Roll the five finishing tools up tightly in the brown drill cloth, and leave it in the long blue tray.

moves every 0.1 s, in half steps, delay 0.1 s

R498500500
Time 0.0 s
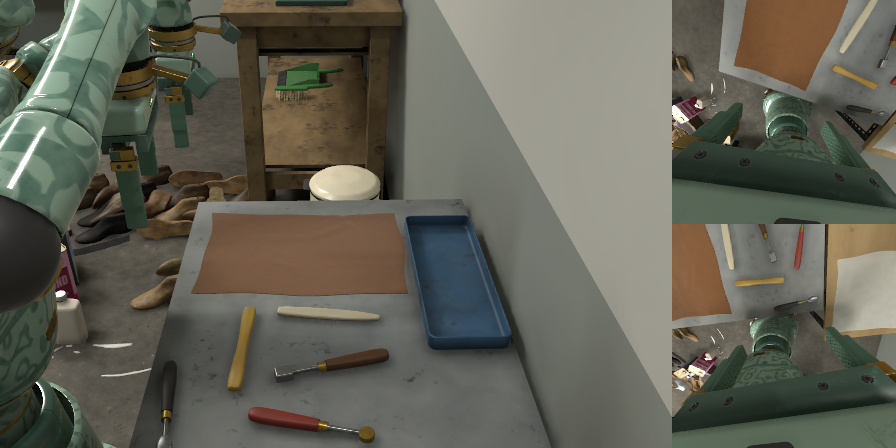C533 R445598418500600500512500401110e438570351 L442611491499600501512501401110e422572559

B501504498
L498498500 B505514494
B510527489
B515538484
R502498506 B519548479
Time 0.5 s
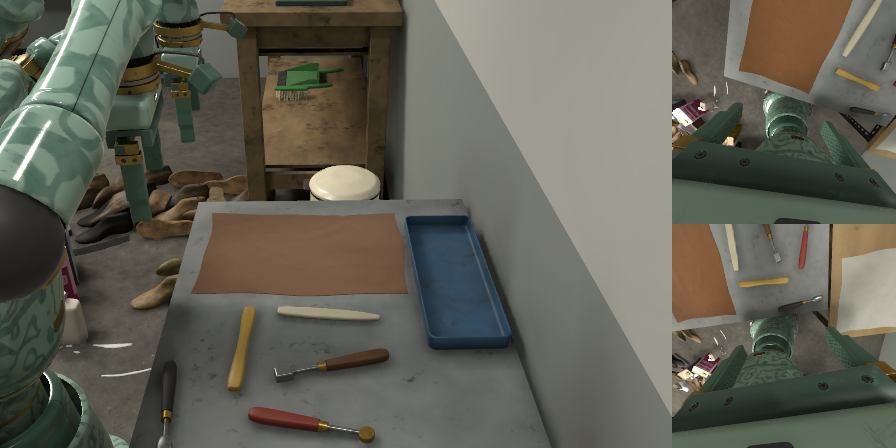C533 R446598423500600500510500400110e438570356 L445611497499600501510501400110e425572564

B521554476
B522556476
B521555477
B519550478
B516542482
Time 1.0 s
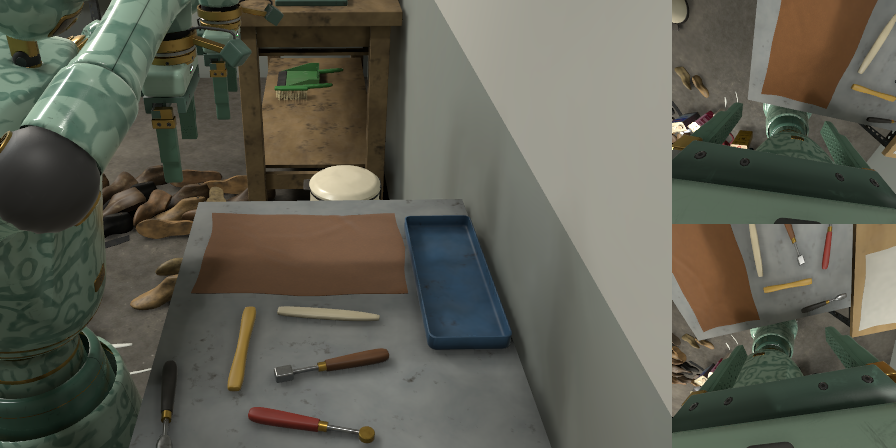C533 R452598445500600500501500400110e438570377 L457611518499600501501501400110e442572586

B512530487
B507517493
hold
hold
hold
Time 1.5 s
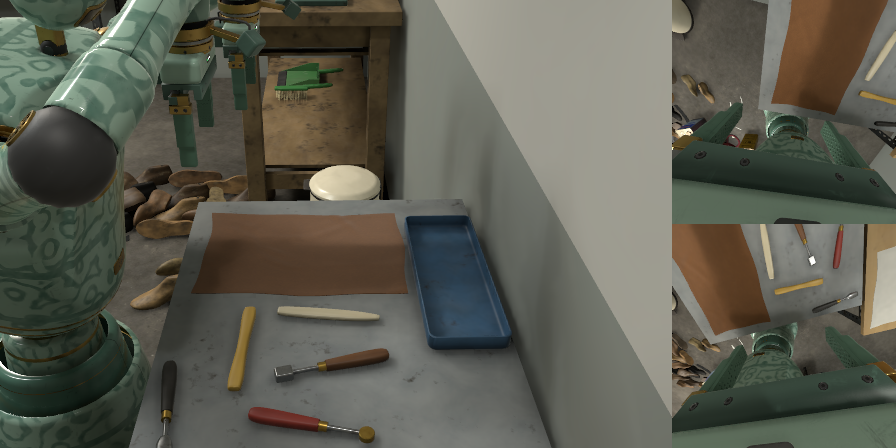C533 R455598453500600500498500400110e438570388 L462611526499600501498501400110e451572596

hold
hold
hold
hold
R515516482500530500495 L510502506500468500495
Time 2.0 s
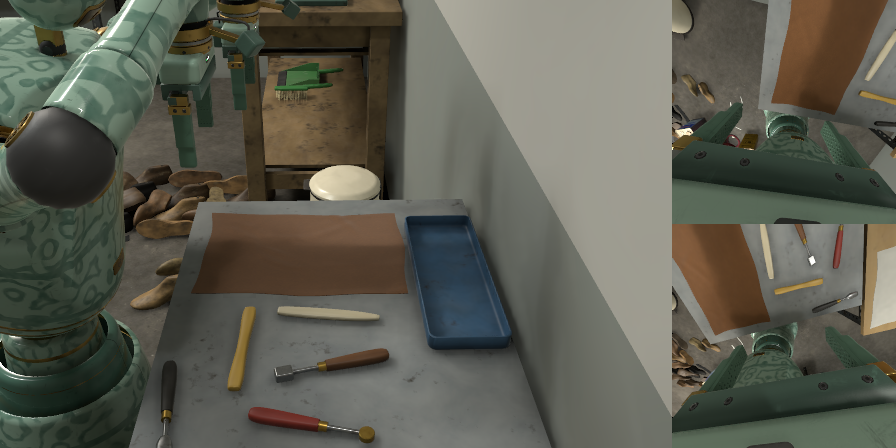C533 R455598453500600500498500400110e438570388 L462611526499600501498501400110e451572596

R531534467500562500489 L522506511498434500490
R539544457500574500500 L528508511498420500500
R537542457500574500484 L528506513500420500494
R535540459500572498500 L526506513500422500500
R535540459498574498479 L528508513500422500495
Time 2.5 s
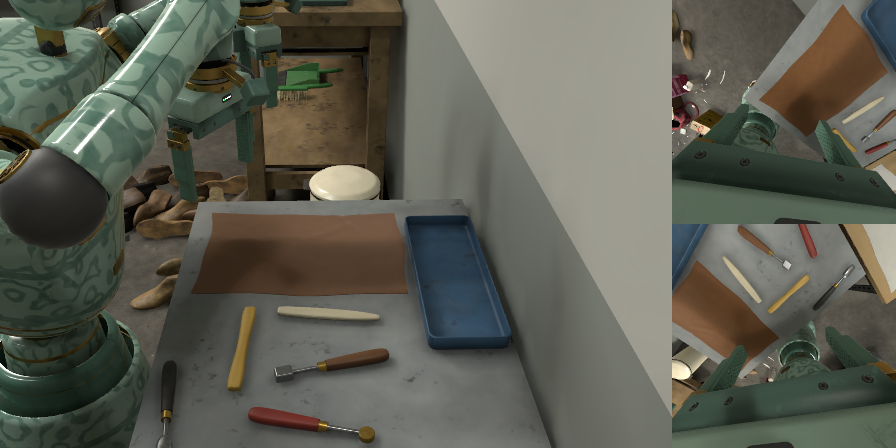C533 R463607443499600500444500417099e437577382 L468613529499600500555500417094e451574597

R537542459498574500500 L528508513500422500500
R537542459500574500494 L528506513500422500495
R537542459500572498500 L526506513500422500500
R535540459498572498495 L526508513500422500495
R535540459498574500500 L528508513500422500500e508518502
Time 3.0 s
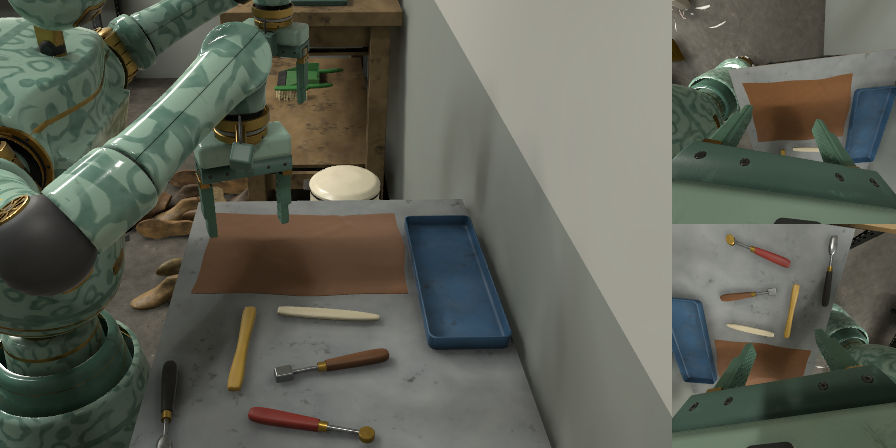C533 R473619432500600500404500471078e435586376 L475615532499600500597501475079e452578599

R537540459500574500495 L528506513500422500495e510518500
R537542459500572498500e498522494 L526506513500420500500e506516500
R537542459500572498494e498536492 L526508513500420500495e506516502
R535538459500574498500 L528506513500422500500e506514498
R535540459498574498495 L526506511502422500494e506514498
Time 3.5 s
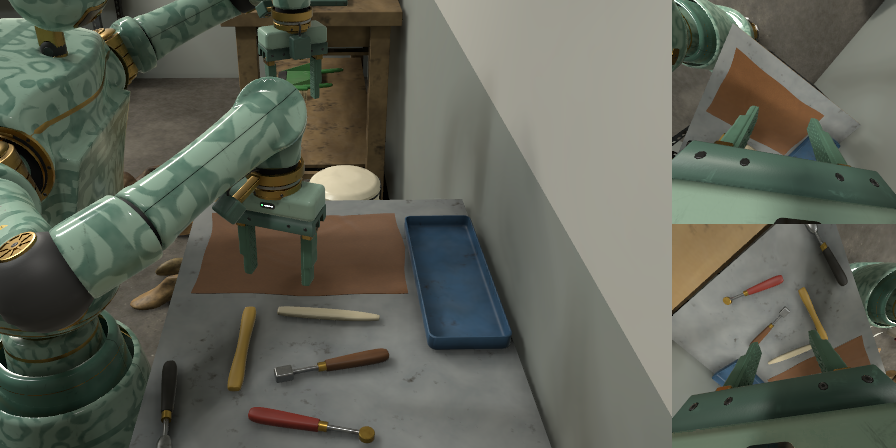C533 R484630421499600501408499539067e433594374 L483617535499600499588501548069e454582599

R537542459498572498500 L526508511502422500500
R537542459500572498495 L528506513500422500495
R535540459500574500500 L526508513500422500500
R537540459500574500494 L526506513500422498495
R537542459498572498500 L528506513500422500500
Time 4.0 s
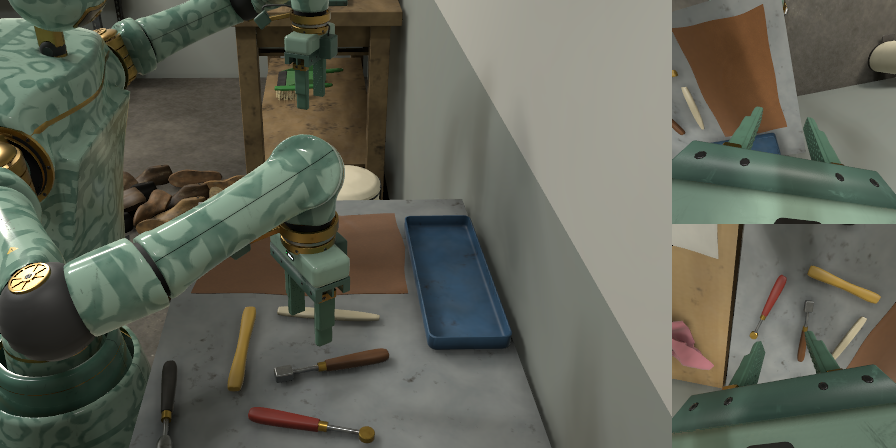C533 R494641410499600500454499589051e434602373 L490619538499600500533500594053e455586598

R535540461498572498495 L528508513500422500495
R535538463500570498500 L528508513500422500500
R531534467500562498500 L526506513500422500495
R521522477498540500500 L526506513500422500500
R510510488498520498500 L526508513500422500494e504508496
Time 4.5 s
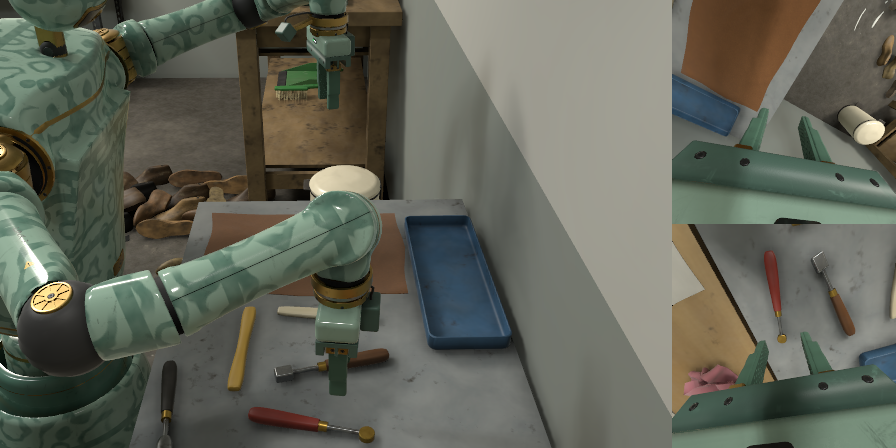C533 R503652400499600500515500599046e436609374 L498621542499600499461500592043e457590598

L526508513500422500500e504502494
L526506513500420500495e502498496
R498498500500500500500 L528506513500420500500
L528506513500422500495
L526506511500426500500e504502492
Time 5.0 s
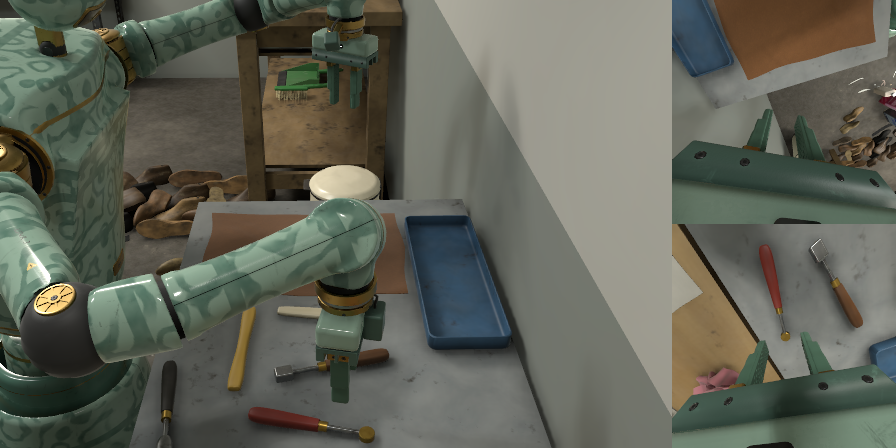C533 R503652399500600500520500598046e436609375 L506624545500600500409500542027e458591596

L522506511500434500500e502494494
L514502506500456500500
L506502504500478500500
hold
hold
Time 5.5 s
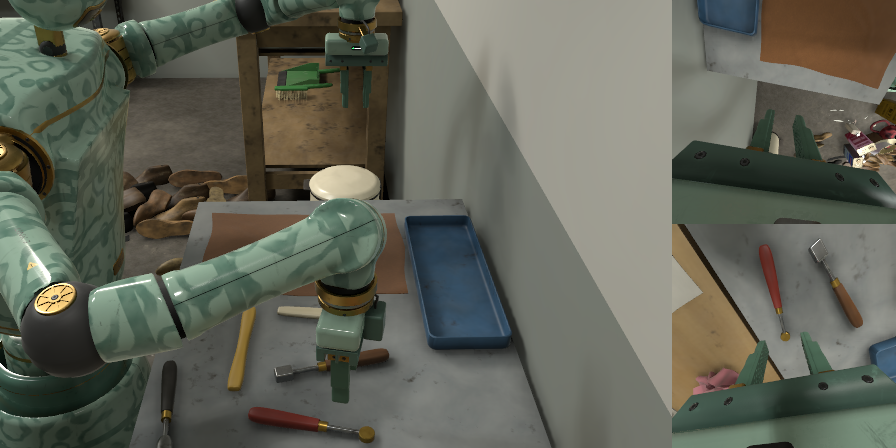C533 R504653399500600500520500598046e436609375 L510625547500600500400500501027e459591595

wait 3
L498498500
hold
hold
L498498500
hold
R492504502
R460540505500496500500
R428576508500494500500
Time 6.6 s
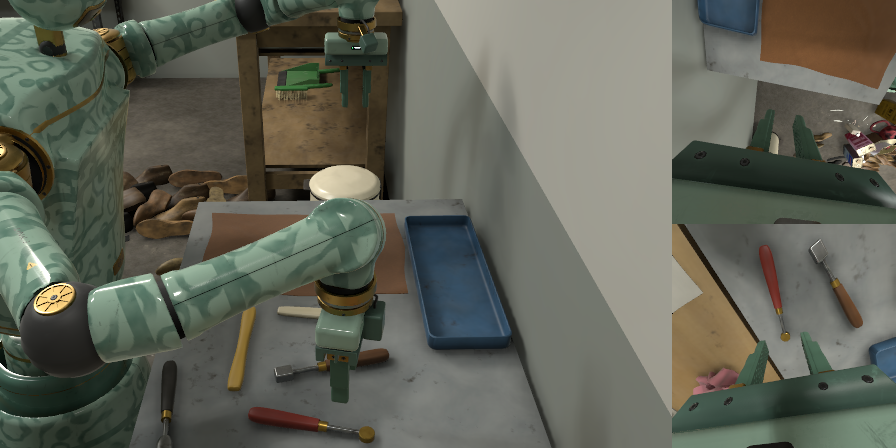C533 R503653399500600500520500598046e436610375 L510625547500600500400500501027e459591595

R432590506502496500500
R454582505502498500500
R478558503
R492532502
R498512500
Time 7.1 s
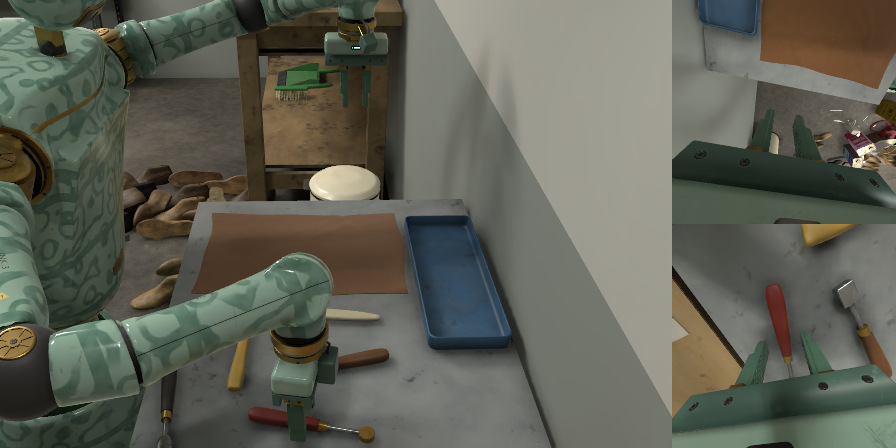C533 R490673401500600500516500599046e425618369 L510625547500600500400500501027e459591595

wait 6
R500500502
R500504502
R500498500
hold
hold
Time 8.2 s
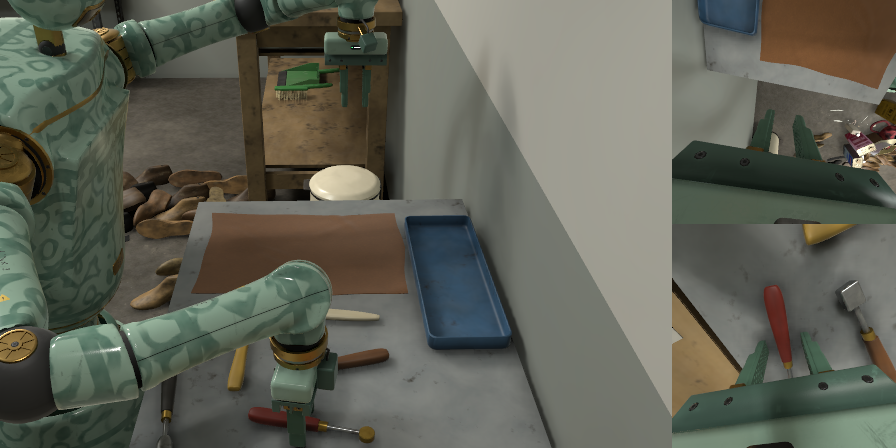C533 R490674401500600500516500599046e425619369 L510625547500600500400500501027e459591595

hold
hold
R498500500
hold
R498502502
R498506502
R498498500
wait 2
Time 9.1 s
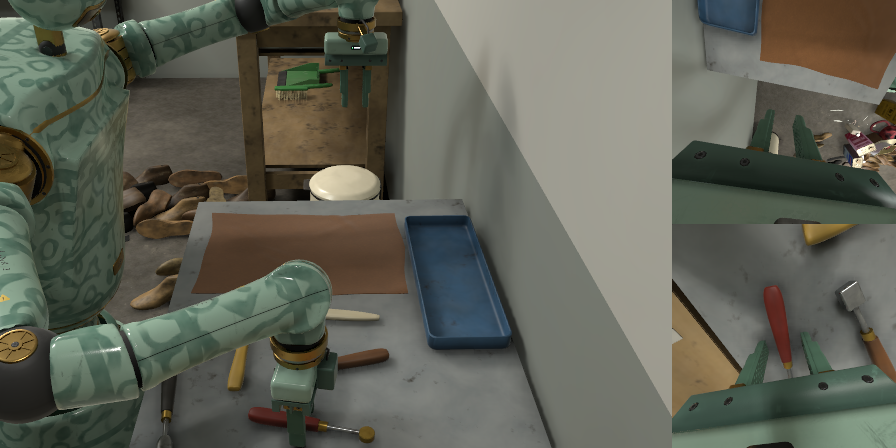C533 R490674401500600500516500599046e425619369 L510625547500600500400500501027e459591595

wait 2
R500500500
hold
R506496498
R512494496
R510496498
hold
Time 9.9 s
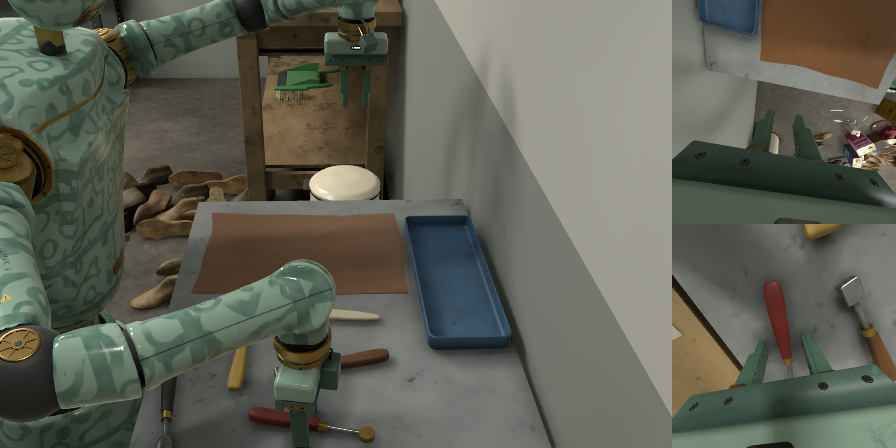C533 R491674400500600500516500599046e426619369 L510625547500600500400500501027e459591595

R500500500
R500500500500500500460
R500500500500500500460
R498498500500500500460
hold
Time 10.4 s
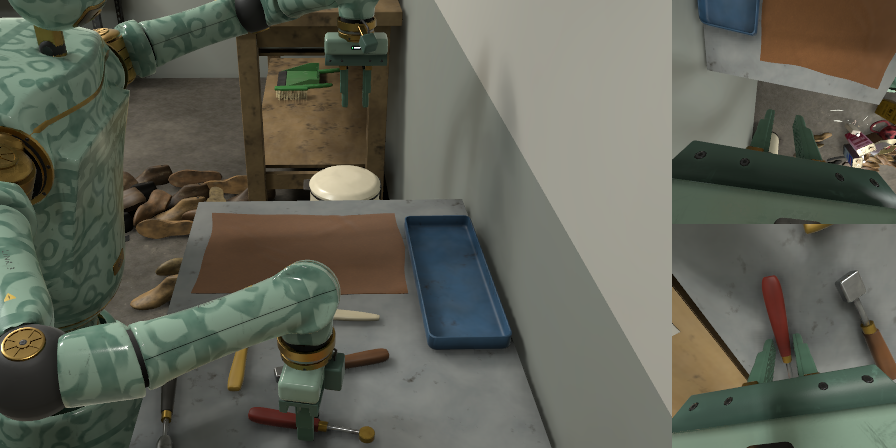C533 R492674400500600500516500599017e427619370 L510625547500600500400500501027e459591595

hold
R500498500
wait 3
R498458502
R498422510500502500500
R495424536500514500500
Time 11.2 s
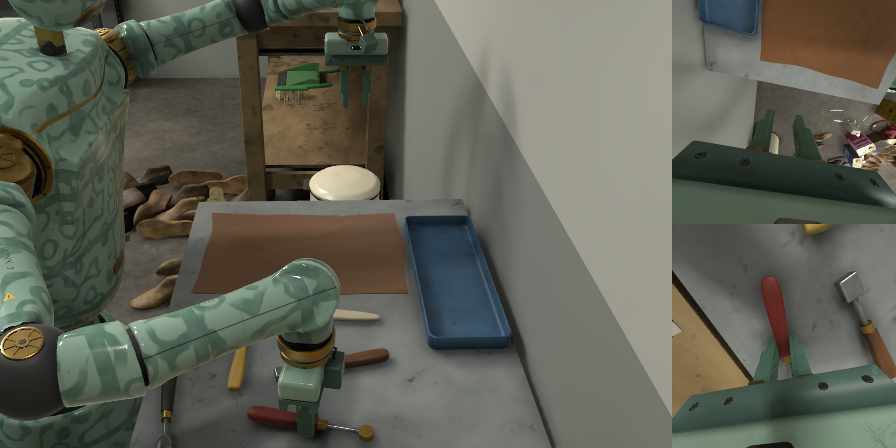C533 R492671400500600500516500599016e427618369 L510625547500600500400500501027e459591595

R492452568500526500500
R491476596500538500500
R486492616500546500500
R484500624500548500500
R484500624502548500500
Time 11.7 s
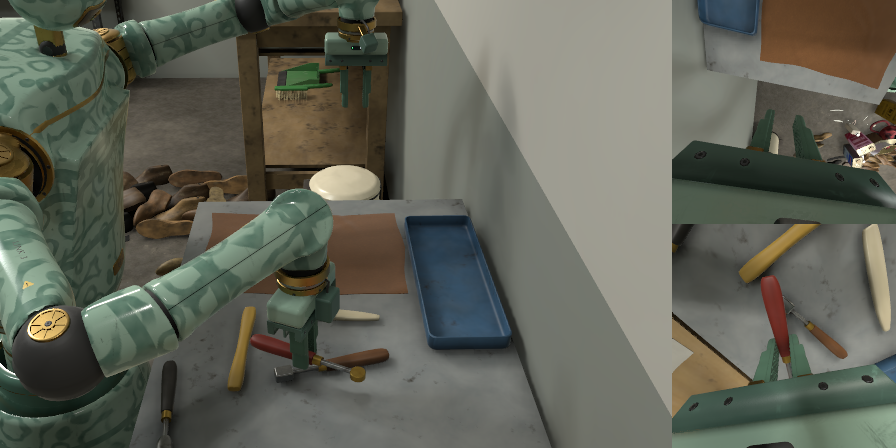C533 R490660420500600500542500591016e435616374 L510625547500600500400500501027e459591595

R486500624502550502500
R486500624502550500500e562512570
R484500626500548500500e560500574
R484500622500548500500e558494580
R484500622502550500500e553498586
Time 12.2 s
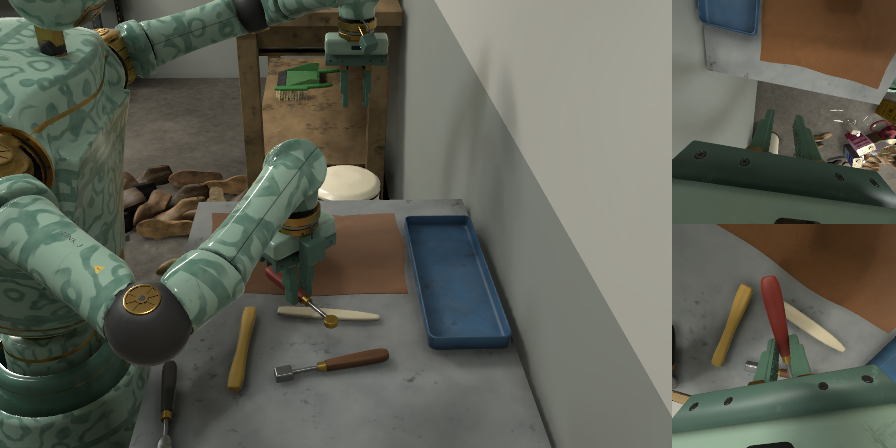C533 R486660453500600499578501563016e452620392 L510625547500600500400500501027e459591595

R486502624502550500500e549496596
R486500624502548500500e541492599
R484500624502548500500e533498603
R486504618502548498500e525500603
R489512608502544498500e517498595
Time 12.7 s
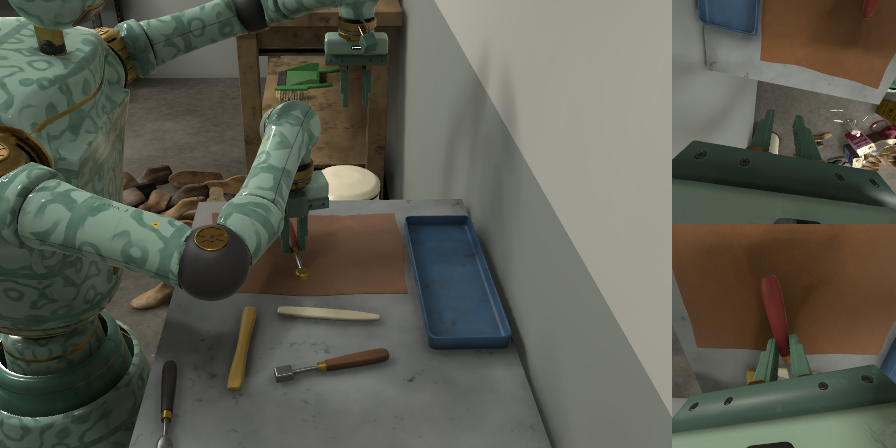C533 R483661486499600499598501522016e464619418 L510625547500600500400500501027e459591595

R492532570502528500500e506508560
R495550532502512500500e497526526
R500552508502504500500
R500540500
R500524500
